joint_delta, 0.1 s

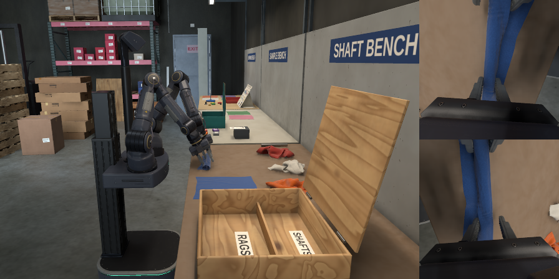R joints -79 55 -62 129 -105 -15 49, 411 -66 827, 47 0 -88, 88 0 47, 44. L joints -15 34 14 122 -68 38 -7, 413 76 822, 31 4 -95, -95 1 -31, 26. Torso joints 435. Base. Camera 411 -1818 1374, 1 97 -23, 100 -1 -1

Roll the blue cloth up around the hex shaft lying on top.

R485567422454415346587500 L440490453552349477671474 T499 B500500500
